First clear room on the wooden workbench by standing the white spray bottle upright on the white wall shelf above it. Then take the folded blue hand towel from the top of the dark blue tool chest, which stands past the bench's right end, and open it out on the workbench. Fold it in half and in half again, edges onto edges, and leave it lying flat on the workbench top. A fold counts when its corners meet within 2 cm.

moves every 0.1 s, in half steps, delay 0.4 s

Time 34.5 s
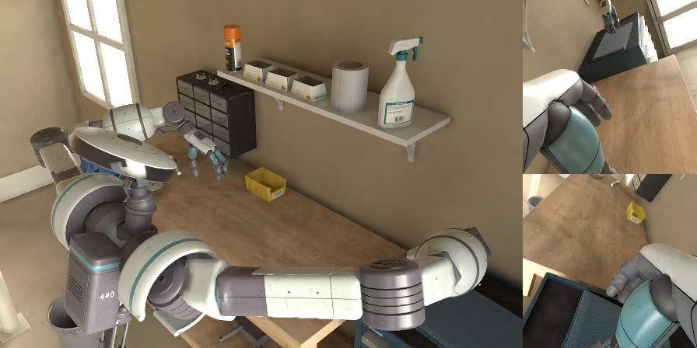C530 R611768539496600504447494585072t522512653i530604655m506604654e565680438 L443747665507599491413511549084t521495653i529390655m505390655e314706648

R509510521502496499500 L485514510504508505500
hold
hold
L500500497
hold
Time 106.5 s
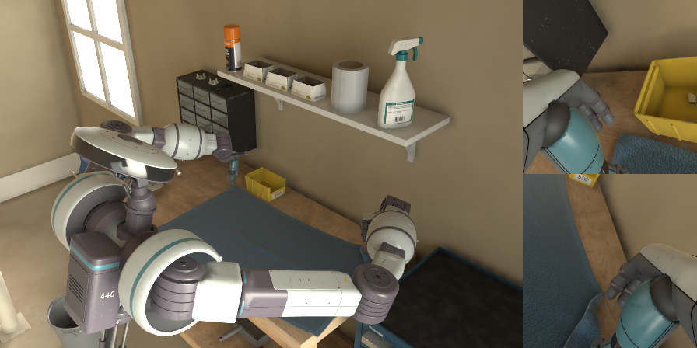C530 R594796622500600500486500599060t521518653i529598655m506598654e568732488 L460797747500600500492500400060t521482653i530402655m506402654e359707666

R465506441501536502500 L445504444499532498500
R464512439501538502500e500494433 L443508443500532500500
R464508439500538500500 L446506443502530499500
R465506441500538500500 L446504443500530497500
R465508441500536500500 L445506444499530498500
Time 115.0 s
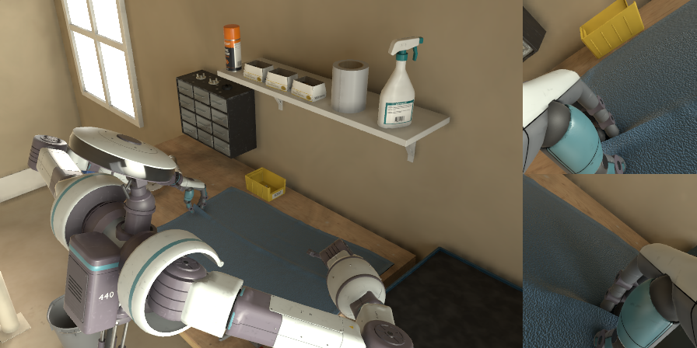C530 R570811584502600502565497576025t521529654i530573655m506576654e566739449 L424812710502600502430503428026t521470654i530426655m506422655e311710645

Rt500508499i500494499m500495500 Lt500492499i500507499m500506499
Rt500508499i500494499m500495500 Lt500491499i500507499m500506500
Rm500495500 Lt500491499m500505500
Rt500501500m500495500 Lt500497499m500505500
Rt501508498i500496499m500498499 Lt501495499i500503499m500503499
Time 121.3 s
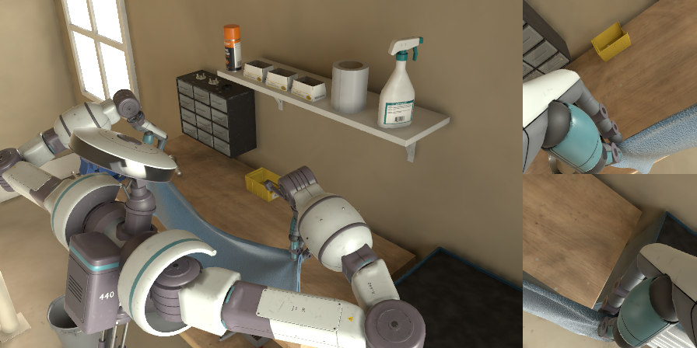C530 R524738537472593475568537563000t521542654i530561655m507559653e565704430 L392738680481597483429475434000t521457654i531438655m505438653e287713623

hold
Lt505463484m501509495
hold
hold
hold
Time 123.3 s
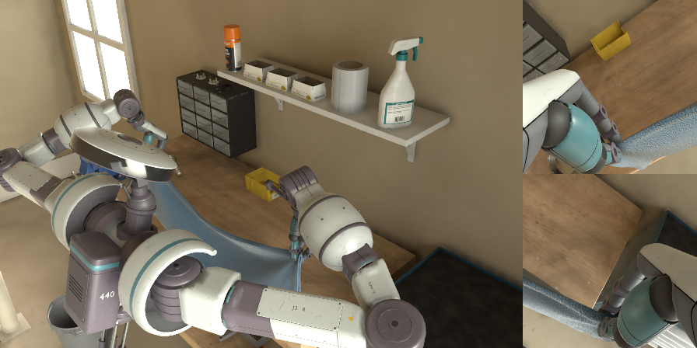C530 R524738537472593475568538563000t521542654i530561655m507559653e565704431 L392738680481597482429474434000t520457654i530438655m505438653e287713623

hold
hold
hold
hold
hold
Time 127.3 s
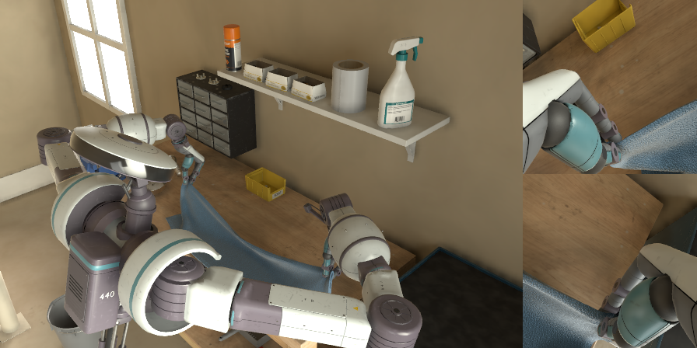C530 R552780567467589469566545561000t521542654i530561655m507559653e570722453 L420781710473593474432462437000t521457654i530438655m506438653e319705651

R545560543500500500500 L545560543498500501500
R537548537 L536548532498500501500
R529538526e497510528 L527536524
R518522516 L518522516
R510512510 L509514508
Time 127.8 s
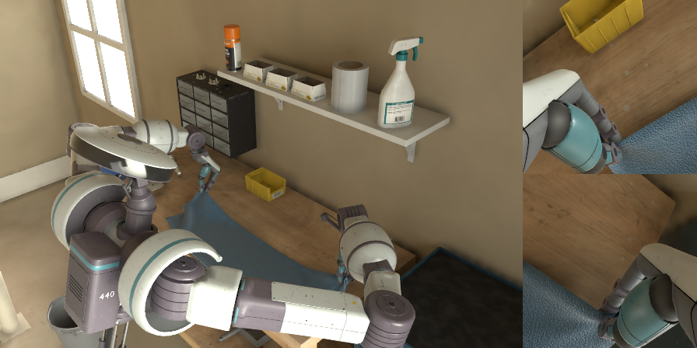C530 R566800580466588468565547560000t521542654i530561655m507559653e569732467 L434801723469591471433458438000t521457654i530438655m506439653e345708662

L503506503
hold
hold
hold
hold
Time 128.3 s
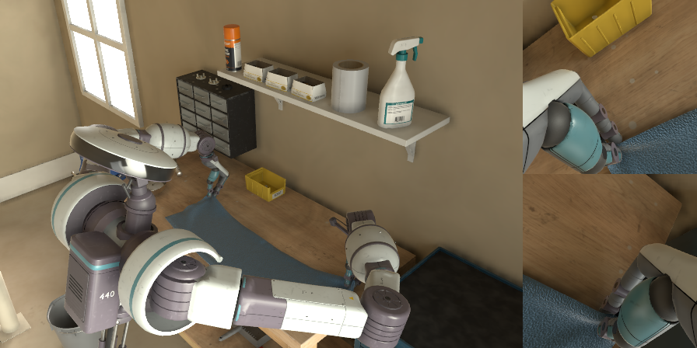C530 R572807585466588468565547560000t521542654i530561655m507559653e569733472 L439808728469590471434457439000t521457654i530438655m506439653e352711664

Rt504533487i498481491m500495496 Lt504467487i498519491m500506497
Rt501512495i500504500m499511500 Lt502488495i499500498m500491500
Rt500488500i499525502m499526503 Lt501511499i499477501m500478502
Rt499478500i499527501m500529502 Lt500521500i499472500m500472502
Rt500475501i498524499m500522501 Lt501525500i499476499m500479500
Rt500487500i499513498m500511499 Lt500514500i500486499m500488499
R500500500t500497500 Lt500504500m500495500
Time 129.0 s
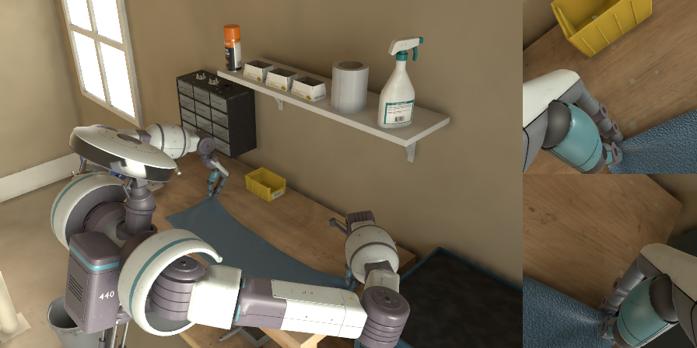C530 R572807585466588468565547560001t521544653i531565655m506566653e569734472 L439808728469591471433458439001t521456653i531435655m506433653e352711664

Ri500502500 Li500498500
hold
Lt500499500
hold
hold
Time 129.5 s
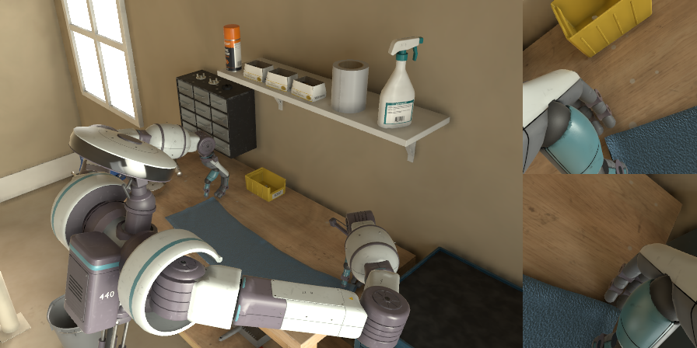C530 R572807585466588468565547560051t521522653i529594655m506593654e569734472 L440808728469591471433458439051t522478653i530407654m506406655e352711664

R500478500503498497500t500497500i501503500m500504500 L501482502503502497500t500504500i500497500m500497500
R498456501508494494500t500494500i501506500m500507500 L501462502506506495500t500507500i500493500m500493500e482480497
R492438499516490487500t500493500i500507500m500507500 L503434497508512491500t500507500i500493500m500493500
R479444494520484484500 L504426489508516488500
R464464488522480482500 L513438474507520489500
R450488486523478484500 L520460461505526491500
R442508485524476486500e494506438 L525480451504530492500t500501500
R442510485526476484500e492506437 L527482450502530490500
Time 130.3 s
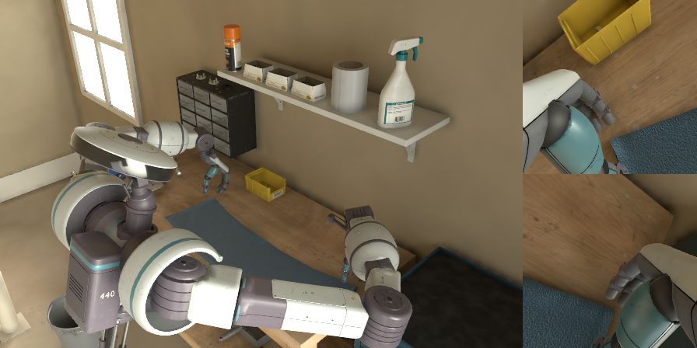C530 R571799585473592473564538566063t521516653i530600655m506600654e569730466 L440799728472593477428463441063t521484653i530400654m506400655e346707663

R443506484526476484500 L528480449502530490500
R441510481524476486500 L526482446502532490500
R444514478526476487500 L526484446502532490500
R446522472526476487500 L527484447502530490500
R454540455525478490500 L528486446502530490500e489496496
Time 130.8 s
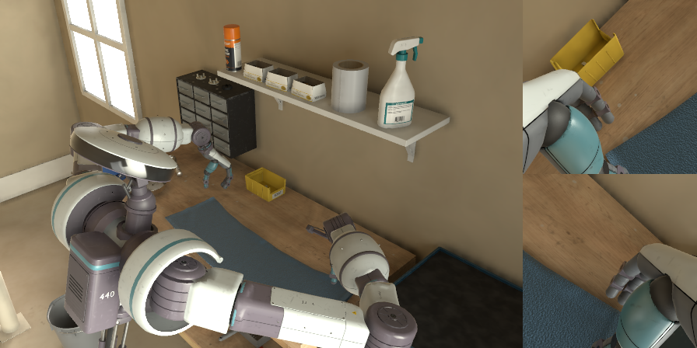C530 R559797583492599490553513584066t521515653i530601655m506601654e568732451 L446790718476596487413473458066t521485653i530399654m506399655e340706661

R461554442522478492500 L530486445502530490500e492494496
R470548434515484496500 L533494442501532492500
R478528438509492498500 L536500443499532493500
R484516449 L537512441497532493500
R486506457 L540510445497530493500
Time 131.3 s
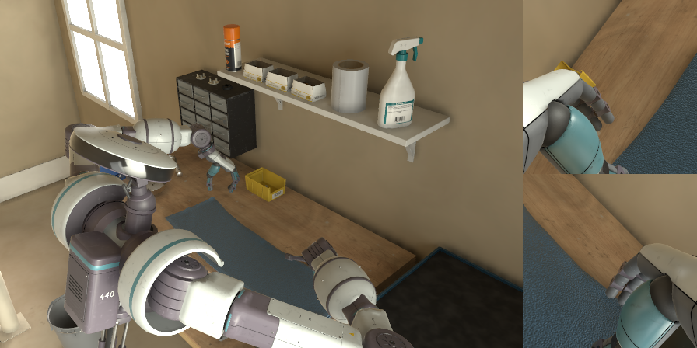C530 R547801578504600509537490592066t521515653i530601655m506601654e564736437 L452787706481598496404480480066t521485653i530399654m506399655e337706660

R489502460 L542508443498532491500
R489500460500498500500 L542508440498532491500e526504510
R490500459 L542506440498532491500e526504510
R487500459 L542508440497532493500e529506510
R490502459t500499500 L540508442497532493500e532510510
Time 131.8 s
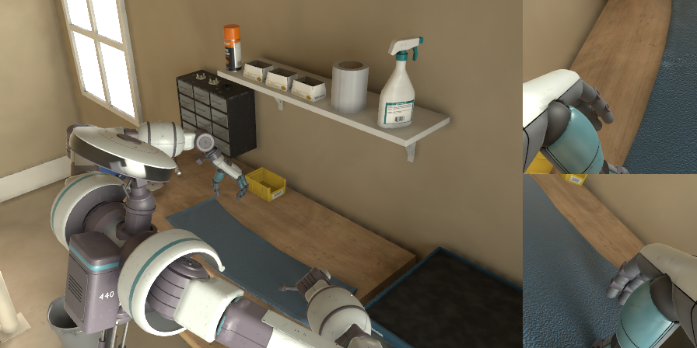C530 R541808564505598517530482594066t521515653i530601655m506601654e557735421 L461787692487599500401487507066t521485653i530399654m506399655e339707660

R487500462 L539508443497530493500e530510509
R489494460 L539510440497530493500e533512509
R486484460t499498500 L543510439498532491500e539514510
R484466464t499498500 L547518434498532494500e548516512
R480448472498498501500t499498500 L550526431496532495500e557520513
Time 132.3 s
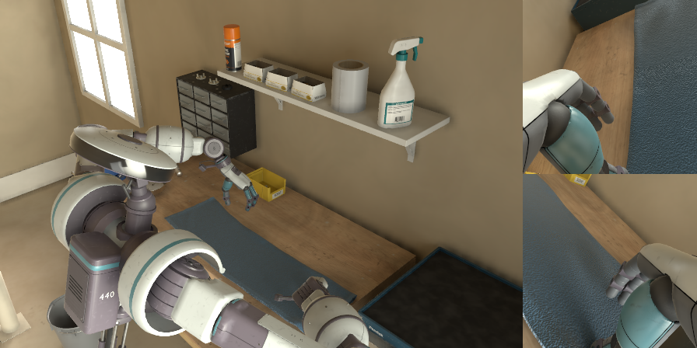C530 R538808554506598517529482594065t522516653i530601655m506601654e554731411 L472789677495600501407495535066t521485653i530399654m506399655e345709663

R472430494496490501500t500499500 L553530429497530497500e564520512
R463424512494482502500t500501500 L553528432497530497500e564522510
R462434523496480501500t500501500 L544524444497524497500e555518507
R472452523496484501500 L533518461497518497500
R483474514497490503500 L515510477
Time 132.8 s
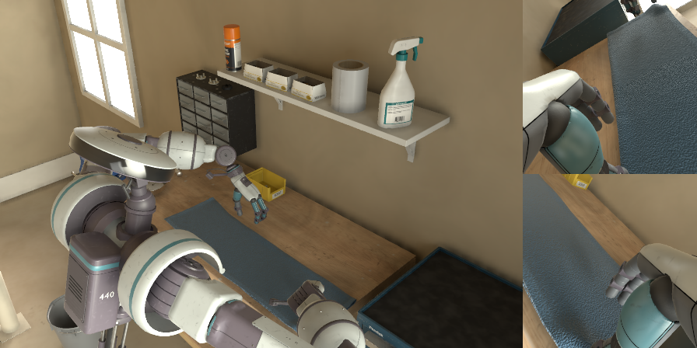C530 R534802545505598517529482594067t521514653i530601655m506601654e550724402 L483793661500600500420501559066t521485653i530399654m506399655e356713665

R494488505
L497500500500500500500
L498500501
hold
hold
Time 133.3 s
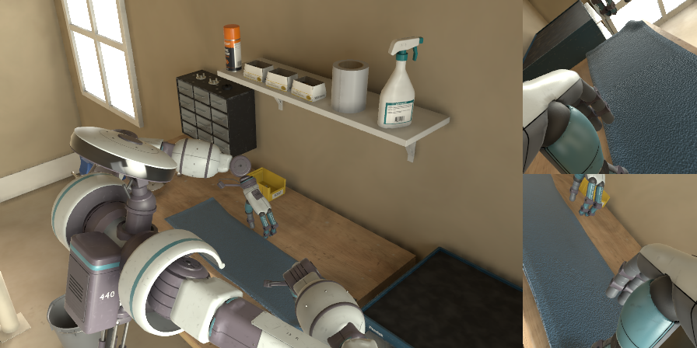C530 R527788549503599513516486598066t521515653i530601655m506601654e552721406 L493798648502600498432503573066t521485653i530399654m506399655e368717667

L500500500
R503500500
hold
R501500502
hold
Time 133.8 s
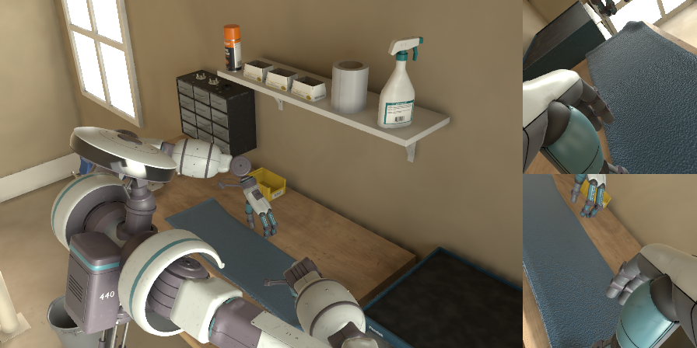C530 R527788549502599514516486598066t521515653i530601655m506601654e552721406 L493798648502600498432503573066t521485653i530399654m506399655e368717667

hold
hold
R484500513500494500500
R468498531499484498500e523512541 L502500499
R446498554497474500500e538522575 L503500497
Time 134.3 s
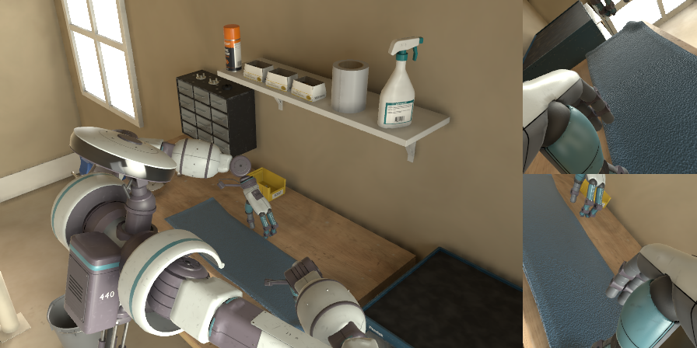C530 R527788549502599514516486598066t521515653i530601655m506601654e552721406 L492798648502600498432503573066t521485653i530399654m506399655e368717667

R432496568497466500500 L506502498
R421498577496462501500 L506502498
R419496578494462499500 L505500496
R419496578494462499500e538524633 L505498496
R421498577497464500500e530518633 L505500496
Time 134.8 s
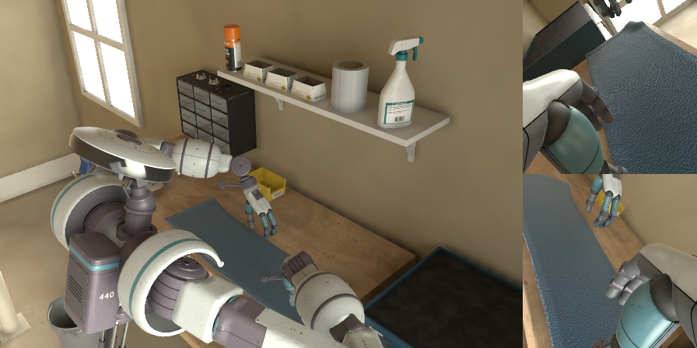C530 R519787556501599513503487599066t521515653i530601655m506601654e556724413 L493798647502600498432503573066t521485653i530399654m506399655e369717667

R421506577497464500500e522518632 L506502495
R419516575497466500500e511524635 L508504494
R419520578497468500500e504524636 L509504492
R419526575497470500500e496524635 L509506492
R418526577499470498500e489522635 L510504490
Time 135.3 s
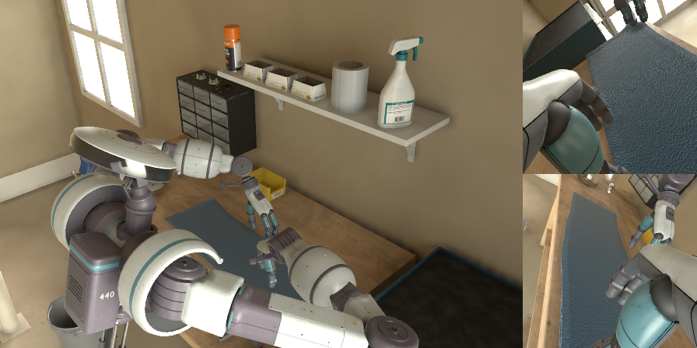C530 R499787576498600508471491595066t521515653i530601655m506601654e567731445 L494798647502600498432503573066t521485653i530399654m506399655e370717667

R419526575499470498500 L509504492
R422528576497470497500 L508508491
R427534572499474498500 L508512494
R438552560499482498500 L506530495
R453568543500490500500e468538562 L503548497
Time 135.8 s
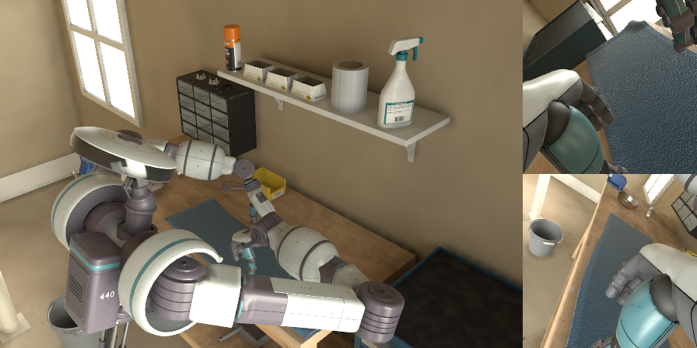C530 R477794597497600504443495582066t521515653i530601655m506601654e567738487 L497799644502600498432503573066t521485653i530399654m506399655e373718667

R473564527 L500552497
R489550512 L502540499e509512498
R497534503 L500528500
R500520500 L500518500
L499512498
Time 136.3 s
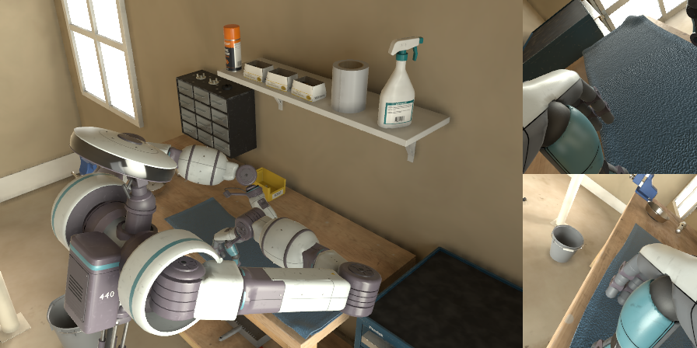C530 R464805611498600502432497573066t521515653i530601655m506601654e560743507 L498806643502600497432503573066t521485653i530399654m506399655e375721667

R502506499 L500506500
hold
hold
Rt501500500
Rt501503500i500497500m500497500 Lt500496500i500504500m500504499
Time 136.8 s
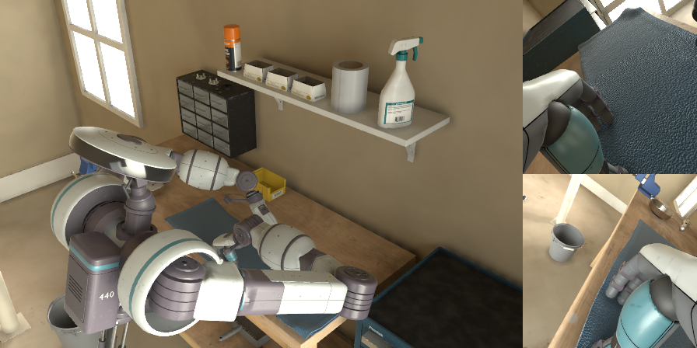C530 R463811612498600503432497573066t521515653i529601655m506601654e558747508 L498812643502600498432503573066t521486653i530399654m506399655e376723666

Rt501505500i500495500m500495500 L498506501t500494500i500505500m500505499
Li500505500m500505500
Ri500495500m500495500 Li500505500m500504500
Rt500505500i500495500m500495500 Lt501495500i500504500m500504500
Ri500495500m500495500 Li500505500m500505500
Ri500494500m500495500 Lt501495500i500504500
